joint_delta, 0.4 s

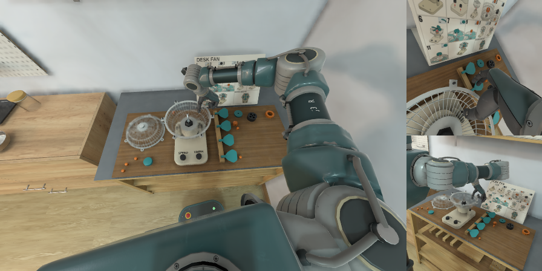R joints 87 31 -108 86 70 -88 129, 576 -143 175, -12 18 -98, 32 -92 -21, 68, tips 15 5 124, 24 88 125, 6 88 125, -10 40 66, -21 39 60. Torso joints 838. Base. Head -14 60. Camera 119 -19 722, 48 -11 -87, -23 -97 0

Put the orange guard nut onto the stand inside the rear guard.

R524520513524510479480499t500501500i500500500m500500500l500500500 B500500500
